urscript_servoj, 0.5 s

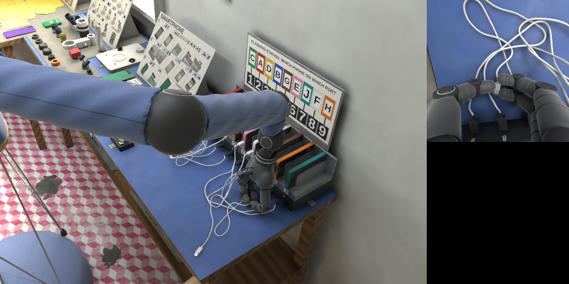R joints 95 59 -121 82 -72 10 36, 714 -612 7, -17 1 -99, 22 98 -3, 3, tips 0 -16 158, 15 8 161, -15 13 160. Torso joints 707. Base. Camera 107 -1206 1001, 45 60 -66, 81 -59 1
servoj([1.6548, 1.0229, -2.1110, 1.4294, -1.2605, 0.1740, 0.6235])
rq_move(249)
set_thumb([0.000, -0.016, 0.158])
set_index([0.015, 0.008, 0.161])
set_middle([-0.015, 0.013, 0.160])
set_torso([0.707])
set_base([0.000, 0.000, 0.0000])

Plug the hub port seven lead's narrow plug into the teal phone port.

servoj([1.6875, 1.0918, -2.0975, 1.5088, -1.2296, 0.1236, 0.5914])
rq_move(255)
set_thumb([0.000, -0.012, 0.157])
set_index([0.015, 0.005, 0.158])
set_middle([-0.015, 0.009, 0.159])
set_base([0.000, 0.000, -0.0008])
